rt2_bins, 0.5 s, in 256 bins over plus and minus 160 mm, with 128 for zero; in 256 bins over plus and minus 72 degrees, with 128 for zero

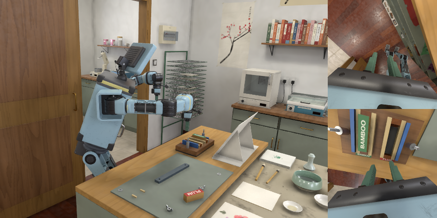R 544 -59 142, 1 0 -100, -28 -96 0, 38. L 342 307 240, 0 0 -100, 1 -100 0, 30. Base. Camera 196 -1764 742, 10 96 -26, 100 -9 4

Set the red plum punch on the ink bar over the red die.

0 115 21 126 128 129 142 150 128 128 128 128 128 128 185 128 128 128
